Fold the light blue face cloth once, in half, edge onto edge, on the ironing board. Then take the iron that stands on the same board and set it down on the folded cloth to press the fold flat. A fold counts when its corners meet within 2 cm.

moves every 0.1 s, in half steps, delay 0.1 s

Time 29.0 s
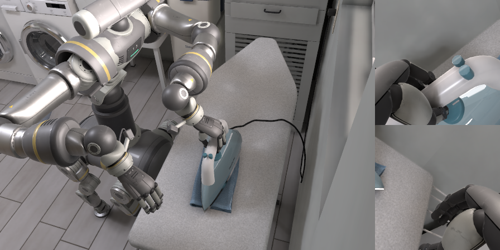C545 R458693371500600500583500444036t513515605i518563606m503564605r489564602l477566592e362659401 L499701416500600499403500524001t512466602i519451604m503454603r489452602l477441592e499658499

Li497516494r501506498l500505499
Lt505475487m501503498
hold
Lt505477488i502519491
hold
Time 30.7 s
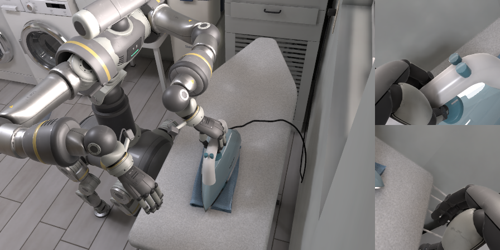C545 R458693371500600500583500444036t513515605i518563606m503564605r489564602l477566592e362659401 L500702417500600500403500523001t513467602i520450604m504456601r490452602l478441592e499658499

Lt500502500i501498500m500497501r500498500l500498500
Lm500497501r500498499l500497500
Lm500499500l500498500
Lt500505501i500496500m500494501r500494499l500496500
Lt500509502i499492501m500490502r500489500l499494500
Lt500510502i497490501m500490503r500489500
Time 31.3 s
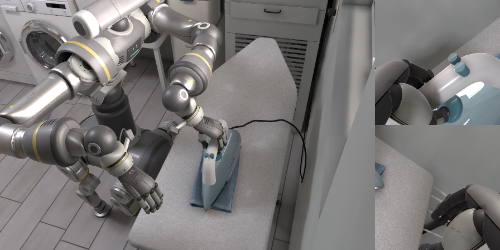C545 R458693371500600500583500444036t513515605i518563606m503564605r489564602l477566592e362659401 L499702417500600500403500523011t513471602i521445604m504450602r490447601l477436592e499658499

Lt500508502i497492501m500493502r500494501l500497500
Lt500505501i497497500m499496501r500499501
Lt500504501i499501500m499497501
Lt500505501i499500500m500495501r500498500l500498500
hold
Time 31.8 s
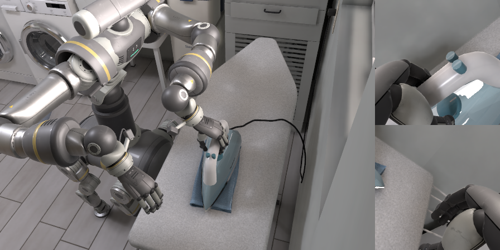C545 R458693371500600500583500444036t513515605i518563606m503564605r489564602l477566592e362659401 L499702417500600500403500523030t513481604i518438605m503440605r490439602l477431591e499658499

hold
Lt500501500l500501500
Lt500504500i500497500m500497500r500497500l500498500
Lt500503500
hold
Ll500501500
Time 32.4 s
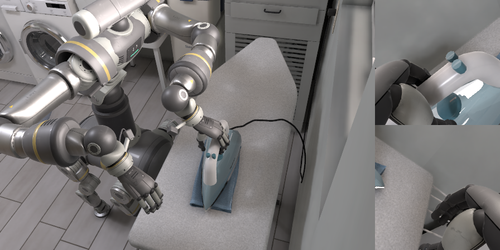C545 R457693371500600500583500444036t513515605i518563606m503564605r489564602l477566592e362659401 L499702417500600500403500523040t513487605i517434605m504434605r490434602l477427591e499658499

Lt500503500i500497500m500497500r500497500l501500500
hold
Ll501500501
Ll500499500
Lt500504500i500497500m500497500r500497500l499497499
Ll499497499
hold
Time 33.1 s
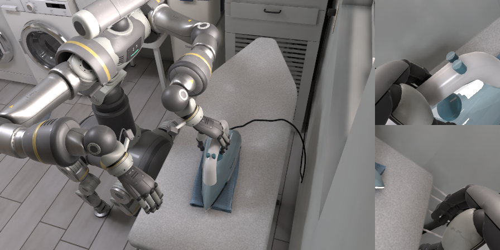C545 R458693371500600500583500444036t513515605i518563606m503564605r489564602l477566592e362659401 L499702417500600500403500523047t513490605i518431605m504431605r490431602l477426592e499658499

L500498500
L500488500t500502500i500498500m500498500r500497500
L500474500r500498500l501501501
L501454502i500498500m500498500r500498500
L501434506e499458507
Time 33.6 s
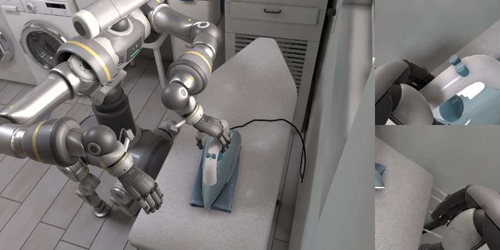C545 R458693371500600500583500444036t513515605i518563606m503564605r489564602l477566592e362659401 L499699417500600500403500523054t512494605i518428605m504427605r490427602l477423591e499657499

L504426522l500501500e507436521
L504426542e519432537
L508430565e530430556
L509436577e535434567
L509440582e530430574
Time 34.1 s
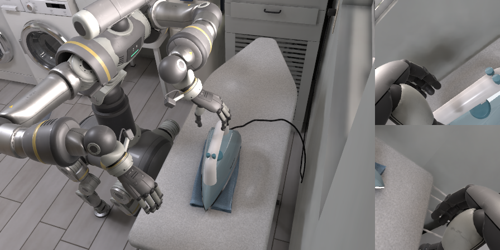C545 R457693371500600500583500444036t513515605i518563606m503564605r489564602l477566592e362659401 L500681425500600500403500523055t512494605i518427605m504427605r490426602l478427592e503642507

L507446578e525440572
L506458561e517460556
L503472540
L502486519
hold
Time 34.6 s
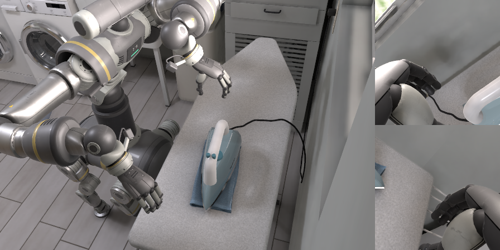C545 R457692371500600500583500444036t513515605i518563606m503564605r489564602l477566592e362659401 L502668443500600500403500523055t512495605i518427605m504426605r490426602l478428592e509629523

hold
hold
L500498500
hold
hold
hold
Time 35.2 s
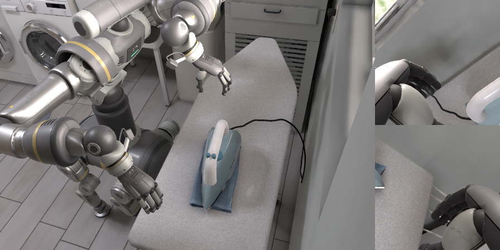C545 R458692371500600500583500444036t513515605i518563606m503564605r489564602l477566592e362659401 L502668444500600500403500523055t512494605i518427605m504426605r490426602l478428592e509629523

hold
hold
hold
hold
hold
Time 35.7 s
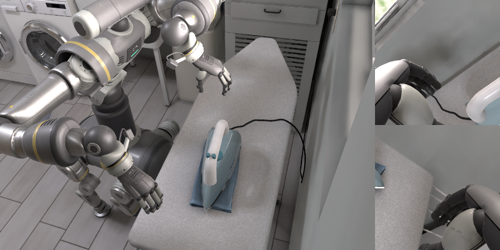C545 R457692371500600500583500444036t513515605i518563606m503564605r489564602l477566592e362659401 L502668444500600500403500523055t512494605i518427605m504426605r490426602l478428592e509629523

done
